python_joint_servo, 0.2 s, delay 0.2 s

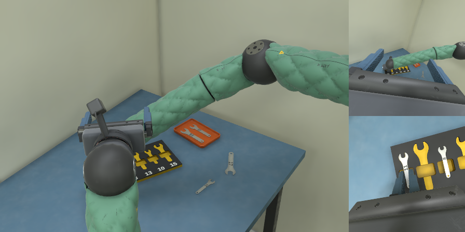R joints 80 25 -115 65 57 -54 -88, 1014 -239 25, 44 -25 -86, -50 -86 0, 11. L joints 31 18 -24 127 -132 60 1, 724 -21 486, 58 -80 -15, -81 -59 4, 110. Torso joints 825. Camera 211 553 1003, 45 -69 -56, -84 -54 -2
right.servo_j([1.391, 0.435, -2.014, 1.136, 0.993, -0.945, -1.530])
right.gripper.move(0.011)
left.servo_j([0.547, 0.310, -0.420, 2.218, -2.303, 1.046, 0.018])
left.gripper.move(0.110)
torso.move(0.825)

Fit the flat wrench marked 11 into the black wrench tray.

right.servo_j([1.387, 0.432, -2.013, 1.130, 0.993, -0.942, -1.531])
right.gripper.move(0.026)
left.servo_j([0.547, 0.310, -0.420, 2.217, -2.302, 1.045, 0.018])
